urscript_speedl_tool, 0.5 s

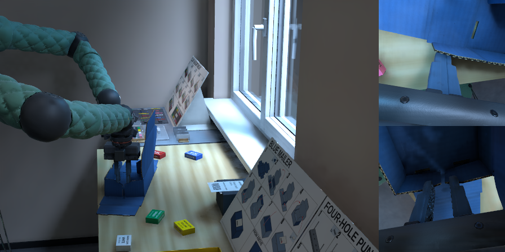R -218 731 1767, 0 100 0, 100 0 -9, 22. L -271 750 2038, 13 98 -15, -11 -14 -98, 0. Base. Camera 798, 0 30 95, 100 0 0

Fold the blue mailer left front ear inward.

speedl(in_tool([0.000, 0.000, 0.000, 0.00, 0.00, 0.00]), a=5) # right
rq_move(204) # right
speedl(in_tool([0.105, 0.099, 0.031, 0.17, -0.18, -0.02]), a=5) # left
rq_move(255) # left
set_base([0.000, 0.000, 0.002])
